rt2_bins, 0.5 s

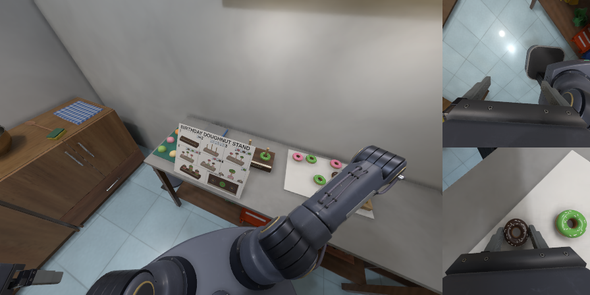R 169 -664 828, -10 49 -87, 98 21 0, 54. L 141 400 1086, 0 0 -100, 0 -100 0, 110. Base. Camera 45 -22 1530, 63 -17 -75, -26 -96 0

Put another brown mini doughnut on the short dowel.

0 128 128 128 128 128 128 132 128 128 128 128 128 128 0 128 128 128
